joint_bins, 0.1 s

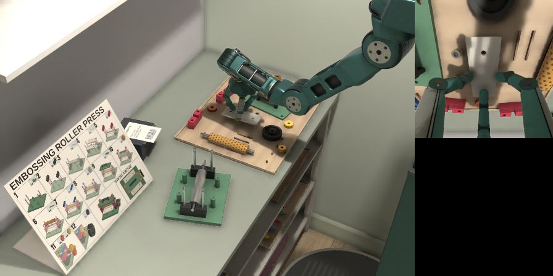R joints 8 33 69 -38 -109 -76, 546 -128 54, 12 0 -99, 50 86 6, 37, tips 0 -32 152, 29 17 153, -13 8 146. Torso joints 697. Base. Camera -133 1345 1303, 36 -67 -65, -88 -48 1

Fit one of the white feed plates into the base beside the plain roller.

128 128 129 128 127 127 39 128 128 128 128 128 128 128 128 128 128 128 128 128
